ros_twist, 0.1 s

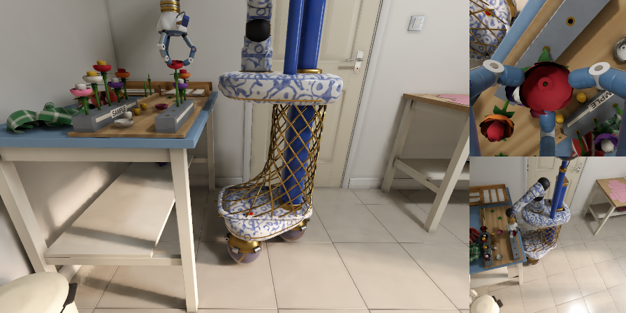R 360 296 997, -1 6 -100, 99 17 0, 47, tips 0 -34 136, 27 15 133, -26 15 133. Base. Camera 167 1120 1015, -1 -92 -39, -100 1 1

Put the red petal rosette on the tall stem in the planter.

twist: {linear: {x: 0.027, y: 0.004, z: -0.036}, angular: {x: 0.00, y: 0.00, z: 0.00}}
gripper: {position: 0.033}
thumb: {thumb_x: 0.000, thumb_y: 0.000, thumb_z: 0.000}
index: {index_x: 0.000, index_y: 0.000, index_z: 0.000}
middle: {middle_x: 0.000, middle_y: 0.000, middle_z: 0.000}
cmd_vel: {linear: {x: 0.000, y: 0.000}, angular: {z: 0.00}}
